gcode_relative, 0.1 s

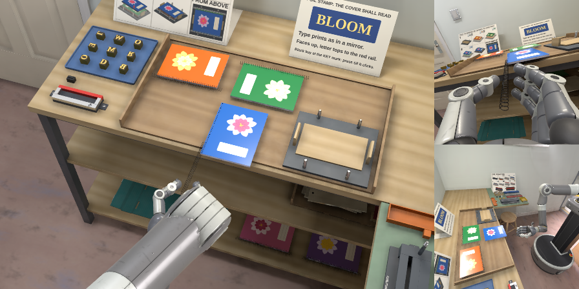R 679 -2 19, 100 2 0, 2 -96 -27, 29, tips 0 -27 175, 30 22 177, 0 25 178, -30 22 177. Base. Camera -32 -344 1303, 56 19 -81, 32 -95 -1

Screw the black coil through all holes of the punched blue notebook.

G91 G1 X0.0 Y0.0 Z0.0 A-11.8 B-0.3 C0.4 S27.4
